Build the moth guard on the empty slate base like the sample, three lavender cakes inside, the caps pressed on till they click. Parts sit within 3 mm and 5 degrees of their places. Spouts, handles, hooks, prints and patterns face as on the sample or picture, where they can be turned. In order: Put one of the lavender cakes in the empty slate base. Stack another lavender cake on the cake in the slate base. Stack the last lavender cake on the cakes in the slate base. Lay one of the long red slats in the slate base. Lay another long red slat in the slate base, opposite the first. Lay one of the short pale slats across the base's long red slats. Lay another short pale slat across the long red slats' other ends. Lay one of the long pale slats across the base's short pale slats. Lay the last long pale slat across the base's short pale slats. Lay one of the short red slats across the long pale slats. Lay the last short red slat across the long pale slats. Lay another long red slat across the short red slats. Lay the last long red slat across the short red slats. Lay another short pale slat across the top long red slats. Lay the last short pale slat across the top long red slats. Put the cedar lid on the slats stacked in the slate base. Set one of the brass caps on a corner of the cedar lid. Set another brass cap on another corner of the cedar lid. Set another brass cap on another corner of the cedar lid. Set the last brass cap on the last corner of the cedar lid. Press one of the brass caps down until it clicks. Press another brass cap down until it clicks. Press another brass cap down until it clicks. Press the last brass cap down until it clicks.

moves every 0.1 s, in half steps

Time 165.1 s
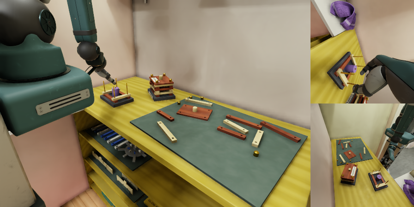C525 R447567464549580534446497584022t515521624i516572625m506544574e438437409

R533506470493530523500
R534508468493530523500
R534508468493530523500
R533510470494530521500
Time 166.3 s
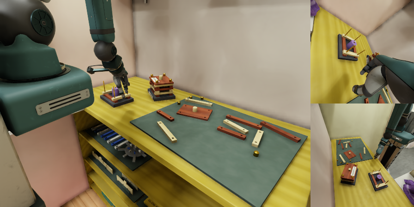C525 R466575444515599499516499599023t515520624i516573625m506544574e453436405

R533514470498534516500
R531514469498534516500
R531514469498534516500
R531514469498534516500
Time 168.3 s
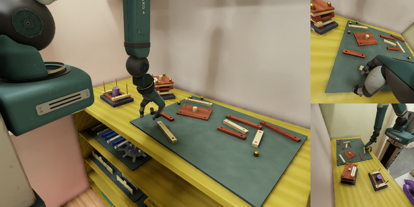C525 R493590415463592514592534519023t515520624i516573625m506544574e482444395

hold
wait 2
R500500500500500500500
hold
hold
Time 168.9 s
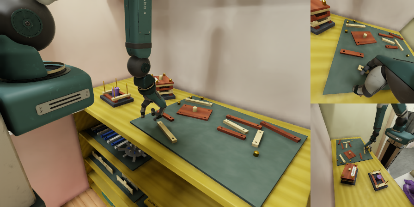C525 R494590414463592515592534516023t515520624i516573625m506544574e483444394

R500514500
R502528501
R513530505
R528524511500502500500
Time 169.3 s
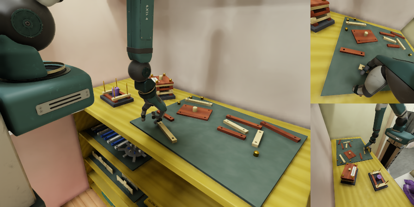C525 R494593414463592515592534517023t515520624i516573625m506544574e485449396

R542514514500504500500
R551506518500506500500
R560502517500508500500i499509501
R561502513500508500500i498512502
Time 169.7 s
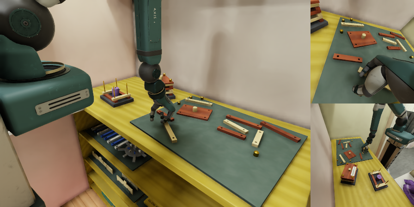C525 R504596418464592517593534513019t515520624i517565624m506544574e488451395

R558502505500508500500i498514502
R551502501501508498500i498515502
R537502499i498516502
R520498497i497517502
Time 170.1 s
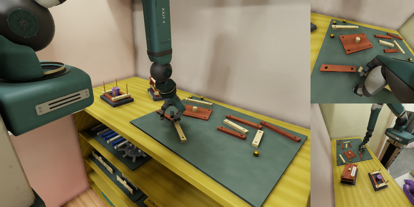C525 R514595419465592519594534508020t515520624i516567624m506544574e491452393

R507476492501504498500i497518502
R503458482504508495500i497516501
R500466461511514487500i500502500
R497488443516522481500i501492499
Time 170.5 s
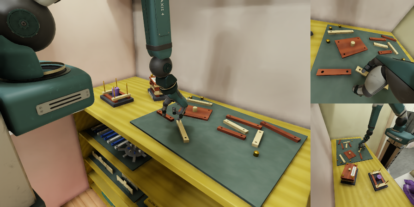C525 R515589415471592524596529504029t515520624i513584626m506544574e489447388

R497502437518524477500i502490499
R498506435518524477500
R496508434518524475500
R497508437518524475500i500498500
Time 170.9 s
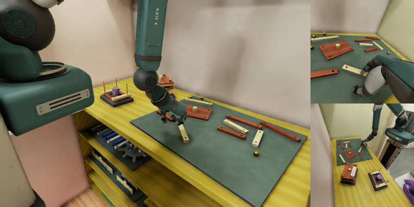C525 R516590402492591541599513490025t515520624i515575625m506544574e496452383

R498506439516524476500
R498506445514522480500
R498504461510516485500
R499502476506510490500
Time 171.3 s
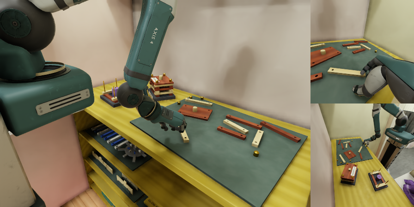C525 R516591392512586550597501475024t515520624i515573625m506544574e505463379

R501502487
hold
hold
hold
hold
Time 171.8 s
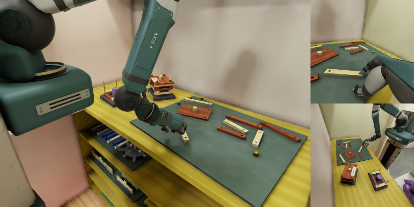C525 R516591390515585550596499473024t515520624i515573625m506544574e507465378

R514500503
R528500506
R539498509500502500500
R546498509
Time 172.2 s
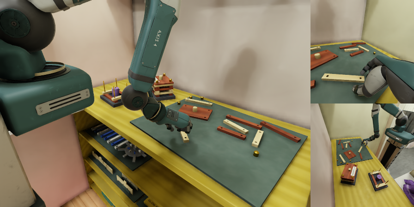C525 R522591392515585550596499473024t515520624i515573625m506544574e506463377

R538498508
R524500505
R513500501
hold
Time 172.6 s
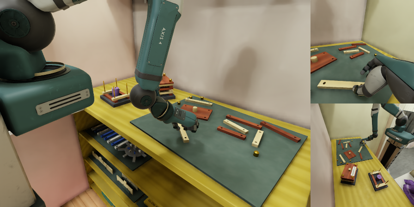C525 R527591393515585550596499473024t515520624i515573625m506544574e505461376

hold
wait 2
R498514499
R497528501
R492534499
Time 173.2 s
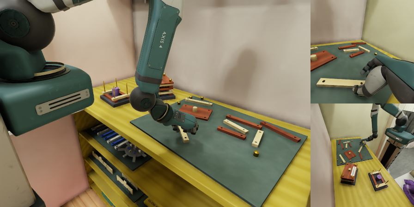C525 R527594393515585550596499473024t515520624i515573625m506544574e507464377

R484532496
R466520493
R455506493500498500500
R459500495
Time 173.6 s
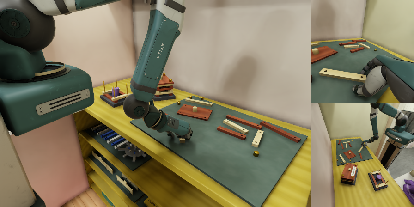C525 R522598392515585550596499473024t515520624i515573625m506544574e509471378

R473500498500498500500
R487500501
hold
hold
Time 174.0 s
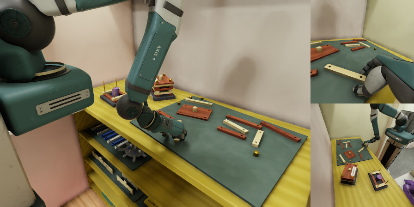C525 R517598391514585550597499474024t515520624i515573625m506544574e509472379

R500500500
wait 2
R499500497t500504500i500496500
hold
R499500497t500504500i500496500
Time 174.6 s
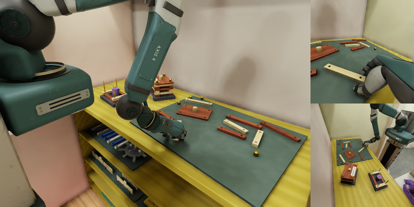C525 R517598391515585550597499474020t516523624i515571625m506544574e509472379

Rt500504500i500496500
Rt500504500i500496500
Ri500495500
Rt500504500i500495500
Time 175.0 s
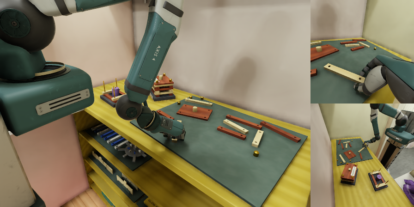C525 R517598391515585550597499474014t516527624i516566625m506544574e509473379

Rt500504500i500495500
Rt499504500i500495500
Rt499504500i500495500
Rt499501500i500497500
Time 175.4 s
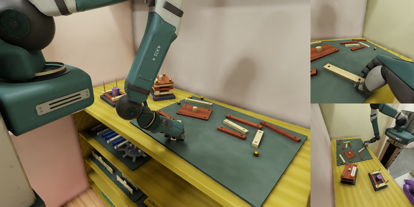C525 R517598391515585550597499474008t515530625i515562626m506544574e509473379

Rt500503499i500496499
Rt501507498i501493498m500500497
Rt501508497i501492497
Rt501510497i502491497m500500497
Rt501509498m500500497
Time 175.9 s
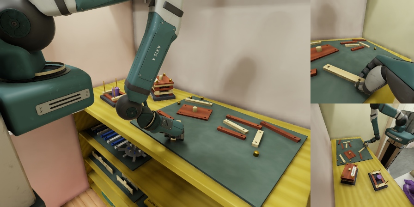C525 R517598391515585550597499474007t515531624i516561625m506544571e509473379

R500498500m500500497
R506484502m500500497
R511468504
R517450507m500500497
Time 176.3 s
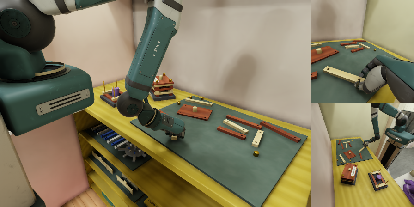C525 R518595391515585550597499474007t515531624i516561625m506544568e508468378

R518442509
R514452508
R511470504m500500497
R506486502
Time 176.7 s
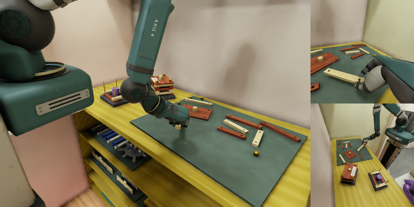C525 R521585393514585550597499474007t515531624i516561625m506544565e502456377

hold
hold
hold
R499496513500496500500
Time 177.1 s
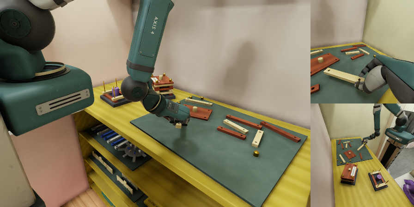C525 R521585393514585550597499474007t515531624i516561625m506544564e502455377

R496490526500492500500
R487482551503486499500
R479474571504482500500
R472468588504476500500
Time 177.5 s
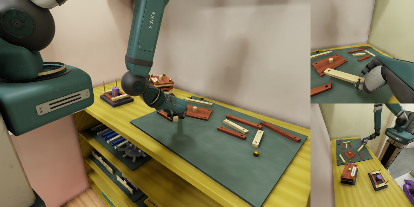C525 R519582400511585552598499481007t515531624i516561625m506544564e497452382

R465466596504474501500
R456466597504474501500
R451464597504474501500t502509498i500492498m500501499
R447464593504474501500
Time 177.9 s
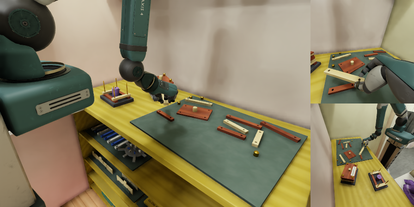C525 R509574422499583555600500502007t515531624i516561625m506545563e484444391

R441464591504474501500
R433466588506474502500
R430466584506474502500
R426468580504474501500
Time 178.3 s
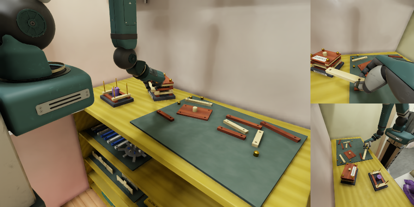C525 R495566440487582556598501521007t516531624i515561626m506545563e470437396

R423468577504474501500
R417474575506474502500
R414480572505476504500
R410488570503476503500
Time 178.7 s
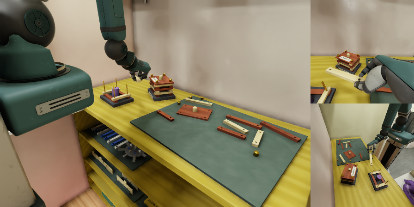C525 R478561455476580555592501539007t516531624i515561626m506545563e458433399

R407494567505476504500
R402500563505476504500
R405502557503476503500
R410512549503478503500
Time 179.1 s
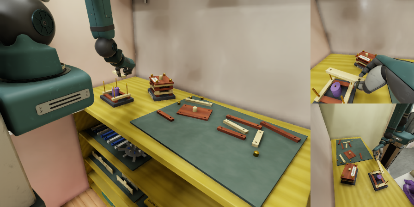C525 R458560468465578551584502555007t516531624i515561626m506545563e449434405

R422526536503482503500
R451542522
R479550509501496503500
R495540502
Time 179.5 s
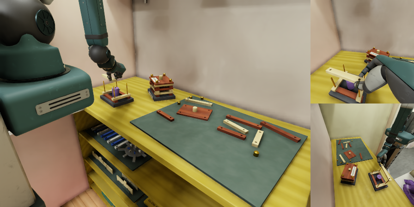C525 R447568472459577549579503561007t516531624i515561626m506545563e445442413

R498524499
R499510497
R501504498t500508498i502490497
hold
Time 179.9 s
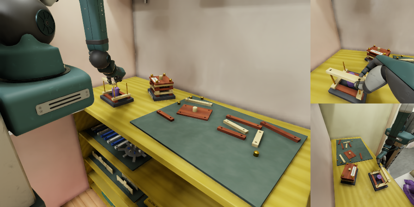C525 R447571472459577549579503561007t516531624i515561626m506545563e445445416

hold
hold
R500498500501498498500
R500498500501496496500
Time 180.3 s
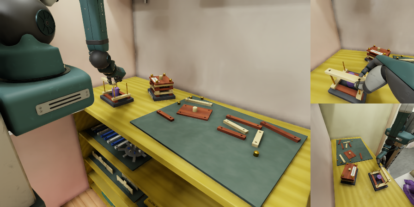C525 R447571472459577549579502562007t516531624i516561626m506545563e445445416

R500496500503496493500
R498496499503494493500
R498498499505496493500
R499498502504496495500
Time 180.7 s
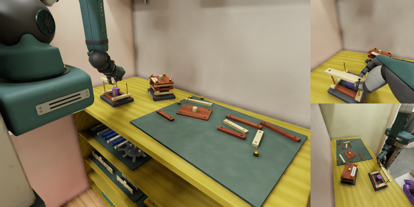C525 R447571472461577550576497565007t516531624i516561626m506545563e445445417

R499500502501498498500
hold
hold
hold
hold
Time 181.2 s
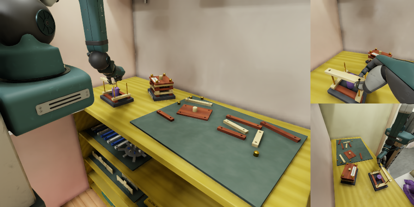C525 R447571473461578550576496565007t516531624i516561626m506545563e445445417

R501502498499502502500
R501506498
R501510498500502504500
R500512500500504504500
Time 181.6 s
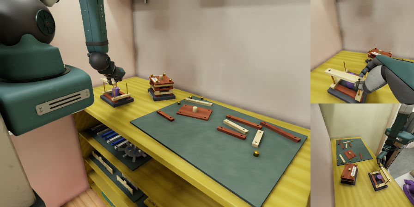C525 R447572472461577550577497564007t516531624i516561626m506545563e445446417

R500512500
R500512500
R501510498
R500506500
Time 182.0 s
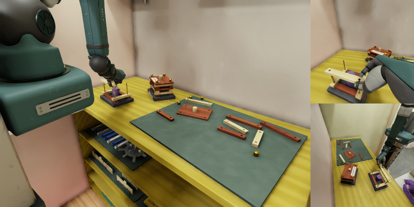C525 R447574472460577550577498563007t516531624i516561626m506545563e446449419

R500502500
hold
hold
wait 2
R502506501497500501500
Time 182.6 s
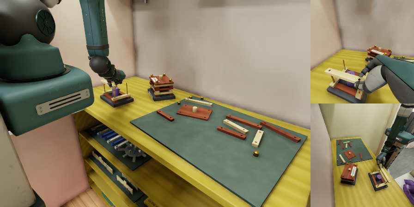C525 R447575472460577550577498563007t516531624i516561626m506545563e446449419

R502514501
R500526500
R500534500
R500538500
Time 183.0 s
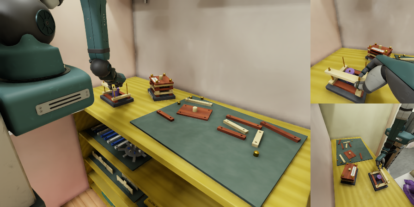C525 R447579472460577550577499563007t516531624i516561626m506545563e446453422

R500538500
R500538500
R502534501
R502526501498500499500
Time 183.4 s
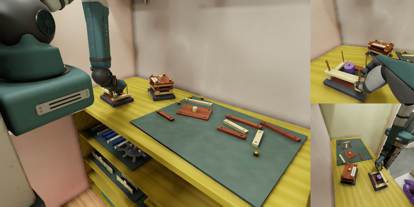C525 R447588473460577550577499563007t516531624i516561626m506545563e447461427

R501516498
hold
R500502500
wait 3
Rt500504499i500496499
Rt499500500i500499500
Rt500498500i500502500
Rt500496500i500504500
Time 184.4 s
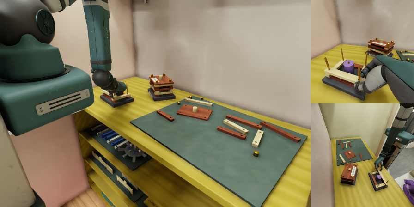C525 R447590472460577549577500563009t516530625i516561626m506545563e447463428

Rt500491500i500510500m500500502
Ri499510500m500498506
Rt499496500i499506500m500499506
Ri499503500m500500506
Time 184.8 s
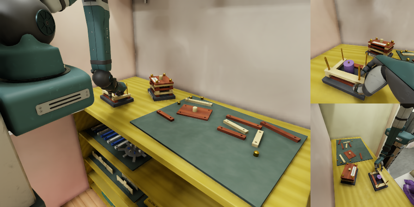C525 R447590472460578549577500563021t516522625i515571626m506544567e447463428

Rm500500506
Rm500500502
Ri500501500m500500502
Ri500500499m500500502
R501492498
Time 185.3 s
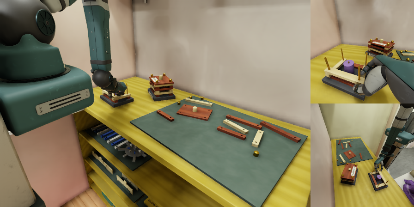C525 R447590472460578549577500563021t515522625i515572626m506544572e447463428

R503478497
R505456493500502500500m500500501
R509432488i500499501
R511418487500504500500
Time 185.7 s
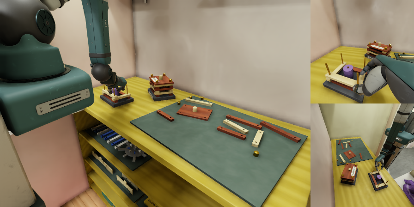C525 R448581471461578549578500563021t515522625i515572625m506544574e447454423

R514414486
R531432491498502495500t500498500i500502500
R564464495493502484500
R592492502487500478500
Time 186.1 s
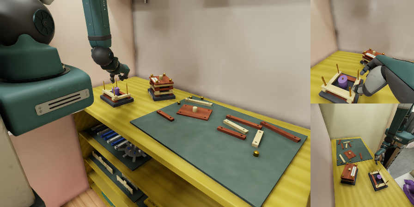C525 R456567469466581549579497561022t515521625i515572626m506544574e449441412

R602508503485500477500
R604514502485498477500
R604518502483498476500
R604522502483496478500
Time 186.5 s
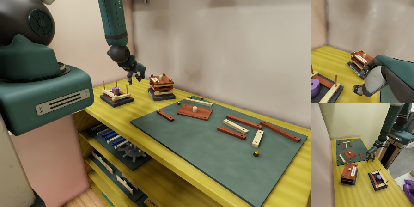C525 R475570470479589540578490562023t515521625i515573626m506544574e459442409

R605524500483496478500
R605524500482494480500
R603526500482494480500
R603526501481492482500
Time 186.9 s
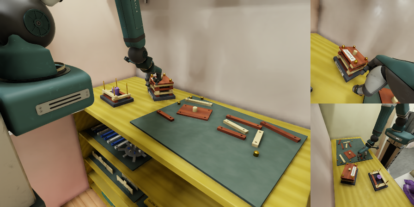C525 R499576471493596526573487567023t515521625i515573626m506544574e469447409

R604526502481492482500
R605524500481490482500
R603526500481490484500
R603526501481488484500
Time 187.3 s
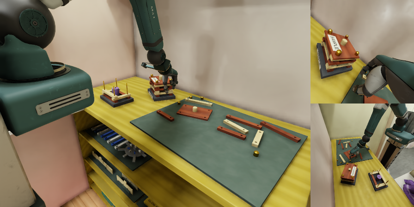C525 R521582472504599512566488574023t515521625i515573626m506544574e478455409

R603526501481488484500
R601526501482488486500
R598524502482486486500
R590522501483486489500
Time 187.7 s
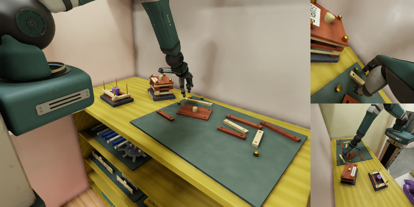C525 R543587473514599499557493582023t515521625i515573626m506544574e487466409

R575518501487490490500
R554514500490492492500
R535508499493494495500
R520504499
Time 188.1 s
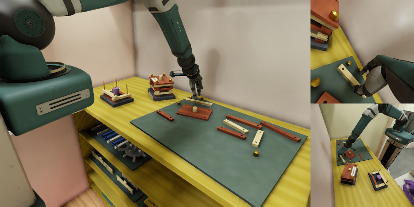C525 R555591473519598492552497585023t515521625i515573626m506544574e491474409

hold
hold
hold
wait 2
R500508500
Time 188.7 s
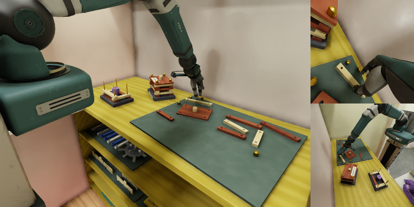C525 R556591473519598492551497586023t515521625i515573626m506544574e492474409

R500518500
R500526500
R500528500t500506500i500494500
R498524499
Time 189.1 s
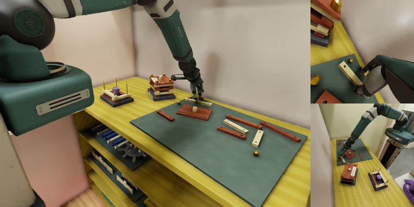C525 R556596473519598492551497586022t515521625i515572626m506544574e492478410

R500516500t500506500i500494500
R500508500t500505500i500494500
Rt500505500i500494500
Rt500505500i500494500
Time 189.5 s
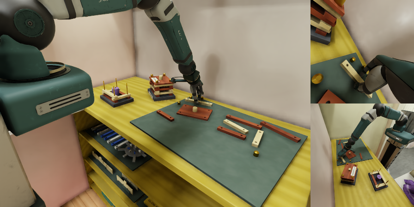C525 R556598473519598492551497586012t515528625i515566626m506544574e493480410

R500500500t500505500i500494500
Rt500503500i500498500
Rt501504498i501495498
Rt501508497i502491497m500500497
